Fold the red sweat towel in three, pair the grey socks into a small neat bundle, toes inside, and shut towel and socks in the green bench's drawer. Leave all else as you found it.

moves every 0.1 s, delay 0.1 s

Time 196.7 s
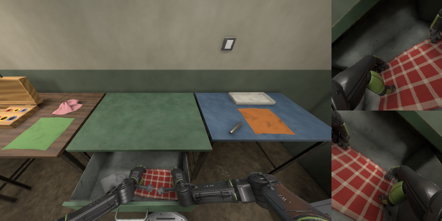C541 R508692309491599505499495600061t515511624i524584625m506589625r490540566l478539559e583613277 L461692310509599506500506400062t516492625i521416626m504415625r487416622l473412609e399620240 E500541

R502503502m500501500 L500502502t500503500m500501500r500503500l500503500
R502503503t500496499i500499500m500502500 L500502502500500500500t499490501i500503500m500502500r500505500l500505500
R501502503500500500500t500510500i499496500m500498500r500500499l501500499 L500502502t500481500i500506500m500504500
R501502503t500519500i499493500m500495500r500500497l501500497 L500502503500500500500t500476500i500508500m500504500
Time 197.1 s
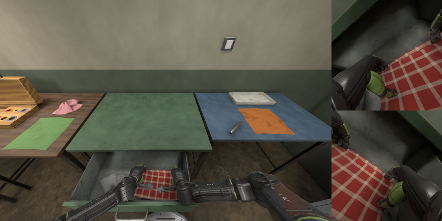C541 R509692310491599504499495600070t516501624i524585625m507588625r490540566l478539559e583613278 L461693311509600504500504400070t516500624i521414625m504415625r487417622l473415609e399620241 E500541

R501502504499500500500t500522500i499492500m500493500 L500503504t500481499i500507500m500504500r500502500l500502500
Rt500516499i500493499m500493499r500500497l501500497 L500502503i500506500m500506500r500506500l500506500
R501502502i500494499m500494499r500500497l501501497 L500502501500500501500t500496499i500505499m500507499r500509500l500509500
Rt499503500i500496500m500495500 Lt500499500m500506500r500509500l500508500
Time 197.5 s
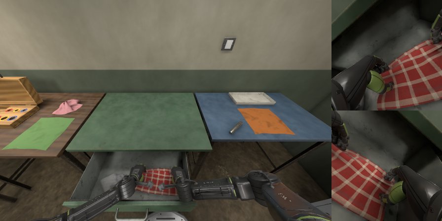C541 R509692311491600503499497600043t516521624i523577625m506582625r490540563l479539556e583613278 L461693312509600503500503400041t516478624i521423626m504420625r487421622l473419609e399620242 E500541

Rt499500500r500500497l500500498 Lt499501500i500502500m500505500r500507500l500506500
Rt499499501r500501498l500501499
Ri500498500m500498500r500501499 Lt499502500r500503500l500503500
Rr500501501l500500501
